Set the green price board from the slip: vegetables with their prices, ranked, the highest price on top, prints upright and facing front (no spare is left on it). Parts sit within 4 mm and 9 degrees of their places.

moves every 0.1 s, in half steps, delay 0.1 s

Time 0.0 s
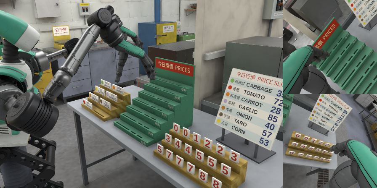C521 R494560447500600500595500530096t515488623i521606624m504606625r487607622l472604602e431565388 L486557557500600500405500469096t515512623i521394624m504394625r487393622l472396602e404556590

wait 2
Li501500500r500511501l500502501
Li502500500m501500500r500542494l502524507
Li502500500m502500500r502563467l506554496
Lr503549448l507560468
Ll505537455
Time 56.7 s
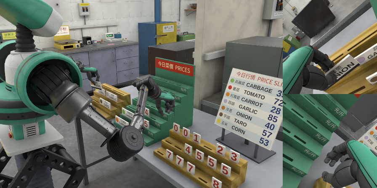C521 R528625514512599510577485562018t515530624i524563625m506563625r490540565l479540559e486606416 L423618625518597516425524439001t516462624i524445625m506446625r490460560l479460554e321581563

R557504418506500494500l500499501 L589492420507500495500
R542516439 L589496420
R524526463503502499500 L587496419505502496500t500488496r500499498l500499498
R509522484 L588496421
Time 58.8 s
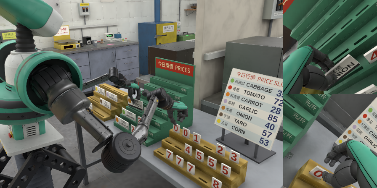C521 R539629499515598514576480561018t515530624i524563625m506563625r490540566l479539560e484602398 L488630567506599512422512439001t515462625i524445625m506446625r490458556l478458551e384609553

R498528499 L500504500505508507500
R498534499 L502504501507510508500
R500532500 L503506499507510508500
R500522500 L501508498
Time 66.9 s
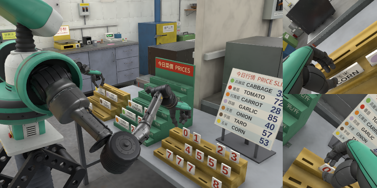C521 R541626485507599509578489561018t515531624i524564626m506563625r490540566l478539560e484598392 L424629641515598513424519438018t515470625i524437625m506437625r490460566l478461559e334589567

R553502397504498493500
R552508399504498493500
R546526409504500493500
R541544422502500492500
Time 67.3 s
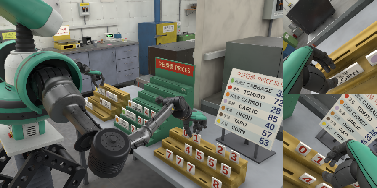C521 R552627464512599512577483562018t515531624i524564626m506563625r490540566l479539560e480586376 L424628641515598513424520438018t515470625i524437625m506437625r490460566l478461559e334589567

R526554451
R512552475
R501534494
R500514500
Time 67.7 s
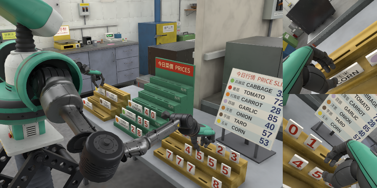C521 R557638456514598513576481562018t515531624i524564626m506563625r490540566l479539560e476586372 L424629641515598513424519438018t515470625i524437625m506437625r490460566l478461559e334589567

hold
hold
R498514499502502501500
R501528498t500502500i500496500m500498500
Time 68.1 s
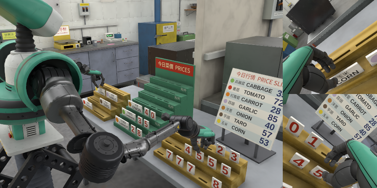C521 R557638456515598513576481562018t515531624i524564626m506563625r490540566l479539560e475587372 L424628641515598513424519438018t515470625i524437625m506437625r490460566l478461559e334589567

R500536500t500504500i500494500m500495500
R500532500i500494500
R498520499t500504500i500494500m500495500
R498508499t500504500i500494500m500495500
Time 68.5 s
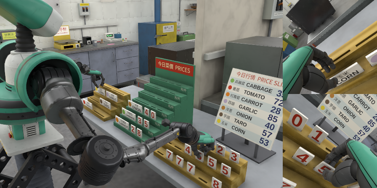C521 R557645456514598513577481561009t515534624i524558626m506559625r490540566l479539560e474590373 L424629641515598513424519438018t515470625i524437625m506437625r490460566l478461559e334589567

R500500500i500494499m500495500
Rm500495500
Rm500499499
R500498500t501507498i499497499m500499499r500500499l500500499
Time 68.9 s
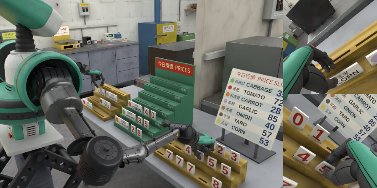C521 R557646456514598514577480561003t515535625i525553626m506554626r490540566l479539560e474591373 L424628641515598513424519438018t515470625i524437625m506437625r490460566l478461559e334589567

R500482500t501512496i498495498m500497498r500500497l501500497
R500460500t501513496i498494498m500496498
R500438500m500495497r500500497l501501497
R499422502i498493498r500500497l501500497
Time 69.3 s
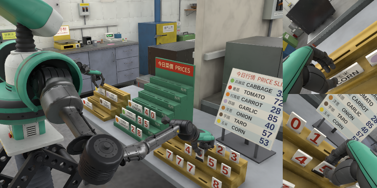C521 R557641456514598513577481561002t515537624i524553626m506554625r490540563l479539557e475589373 L424629641515598513424519438018t515470625i524437625m506437625r490460566l478461559e334589567

R496406507501500498500r500500497l500500498
R492398518502500497500m499495498r500500497l500500498
R478412545505500496500e516474500
R468436571507498492500r500501497l500501498
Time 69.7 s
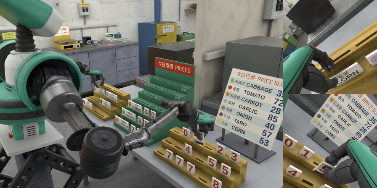C521 R556622458516598514577478560002t515537624i524553626m506554625r491540559l479539554e476582370 L424628641515598513424519438018t515470625i524437625m506437625r490460566l478461559e334589567

R459468590508498491500
R456490599509500489500
R454500603509500489500r499501499l500501499
R454502603508500491500
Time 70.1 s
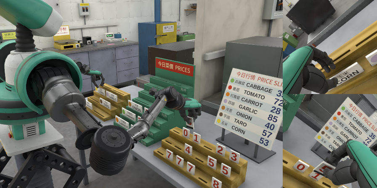C521 R547616477523595520575470559002t515537624i524553626m506554625r491541557l479540552e481584375 L424629641515598513424519438018t515470625i524437625m506437625r490460566l478461559e334589567

R454502603506500494500
R454502603505498496500t502512496r500502499l500501499
R456500604501498498500
R456500604
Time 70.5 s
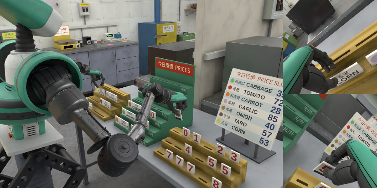C521 R538616498526594523573465559002t515537624i524553626m506554625r490542556l478542551e483599391 L424628641515598513424519438018t515470625i524437625m506437625r490460566l478461559e334589567

R455500606498500503500
R456502604496500507500
R457500605493500508500
R457500605491500511500
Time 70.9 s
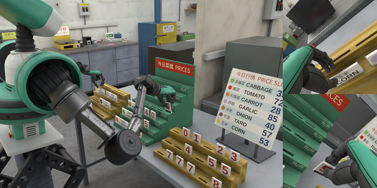C521 R529616520523595521574469559002t515537624i524553626m506554625r490543556l478542551e484607413 L424629641515598513424519438018t515470625i524437625m506437625r490460566l478461559e334589567

R457500605490500513500
R458500603489500515500
R458504600489498515500
R462510593489498515500e498462594
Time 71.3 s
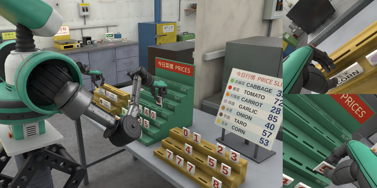C521 R520617541514598513577481561002t515537624i524553626m506554625r490543556l478542551e484606438 L424629641515598513424519438018t515470625i524437625m506437625r490460566l478461559e334589567

R472524567491500511500e507464560
R485530538e503480530
R495524513499500502500
hold
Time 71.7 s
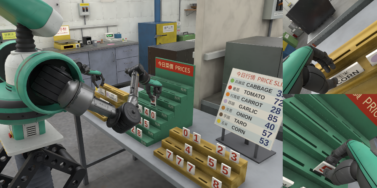C521 R514622553508599507577489562002t515537624i524553626m506554625r490543556l478542551e483600452 L424629641515598513424519438018t515470625i524437625m506437625r490460566l478461559e334589567

R501500498
hold
hold
hold
